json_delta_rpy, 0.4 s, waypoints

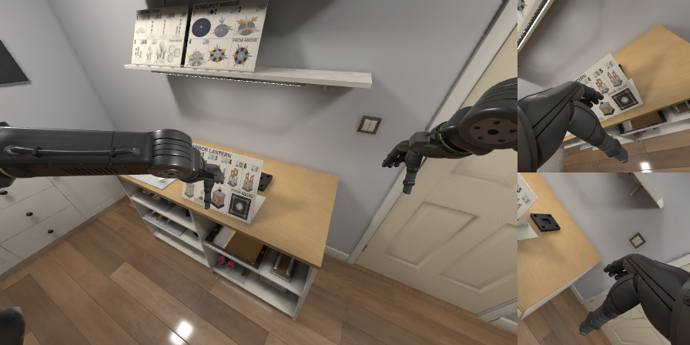R 506 -258 426, 0 0 -100, 100 0 0, 81, tips 13 -10 103, 18 89 104, 3 90 105, -11 90 102, -24 88 86. L 464 189 346, 0 0 -100, -100 0 0, 81, tips 13 10 103, 18 -89 104, 3 -90 105, -11 -90 102, -24 -88 86. Base. Head 9 37. Camera 138 12 676, 79 13 -60, 16 -99 0

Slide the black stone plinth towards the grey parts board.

{"right": {"position": {"x": 1.1, "y": 0.2, "z": -0.4}, "rotation": {"roll": 0.0, "pitch": 0.1, "yaw": 0.0}}, "left": {"position": {"x": 1.0, "y": 0.2, "z": -0.4}, "rotation": {"roll": 0.0, "pitch": 0.1, "yaw": 0.0}}, "base": {"forward": 3.7, "left": 117.1, "turn_left": -10.1}}
